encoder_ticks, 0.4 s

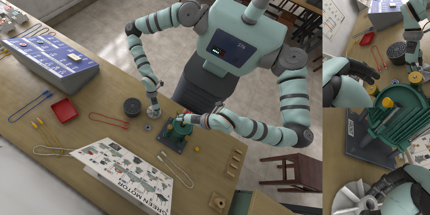R joints 27 60 -59 114 55 -43 23, 363 -179 811, 0 0 -100, 63 78 0, 20, tips 13 22 104, 20 54 106, 5 54 104. L joints 68 44 -62 106 102 -65 27, 418 0 1019, -20 -9 -97, -42 91 0, 66, tips 12 0 105, 20 -78 106, 5 -79 105. Torso joints 314. Base. Camera 748 -48 1659, -45 -11 -89, -51 85 15
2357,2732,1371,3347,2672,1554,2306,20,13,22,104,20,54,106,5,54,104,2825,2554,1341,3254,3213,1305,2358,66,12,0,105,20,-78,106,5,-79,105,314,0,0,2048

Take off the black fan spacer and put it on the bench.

2354,2727,1368,3336,2667,1562,2300,5,14,29,103,19,47,104,5,53,104,2825,2555,1342,3253,3215,1304,2357,66,12,0,105,20,-78,106,5,-78,105,314,0,0,2048
